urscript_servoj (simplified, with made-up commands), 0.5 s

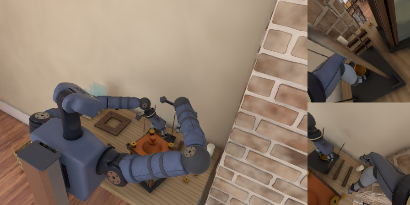R joints -8 125 23 118 101 -56 45, 478 -305 1141, 0 0 -100, 100 0 0, 96, tips 15 -12 123, 21 106 124, 4 106 125, -13 107 122, -28 104 102. L joints 76 4 -81 65 96 -57 -38, 557 -140 898, 2 -5 -100, 0 100 -5, 45, tips 15 -16 124, 24 -76 125, 6 -76 125, -10 -42 57, -21 -39 53. Torso joints 663. Base. Camera -447 -606 1994, 71 36 -61, 50 -86 7
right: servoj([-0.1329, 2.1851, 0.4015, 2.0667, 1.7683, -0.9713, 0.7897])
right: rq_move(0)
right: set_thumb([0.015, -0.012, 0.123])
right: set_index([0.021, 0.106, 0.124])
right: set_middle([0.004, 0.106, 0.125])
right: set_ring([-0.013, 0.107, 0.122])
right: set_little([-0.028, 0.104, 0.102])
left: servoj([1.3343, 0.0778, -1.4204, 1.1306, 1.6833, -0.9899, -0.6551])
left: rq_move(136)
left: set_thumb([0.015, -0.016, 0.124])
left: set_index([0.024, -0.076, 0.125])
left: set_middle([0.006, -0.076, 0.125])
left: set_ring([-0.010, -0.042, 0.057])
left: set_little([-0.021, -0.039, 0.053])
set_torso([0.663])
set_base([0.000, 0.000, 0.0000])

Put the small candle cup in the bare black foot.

right: servoj([-0.1321, 2.1846, 0.4011, 2.0671, 1.7680, -0.9716, 0.7896])
left: servoj([1.3161, 0.0763, -1.4233, 1.1242, 1.6747, -0.9797, -0.6660])
left: rq_move(176)
left: set_thumb([0.016, -0.034, 0.121])
left: set_index([0.023, -0.067, 0.124])
left: set_middle([0.006, -0.066, 0.122])
left: set_little([-0.020, -0.039, 0.053])
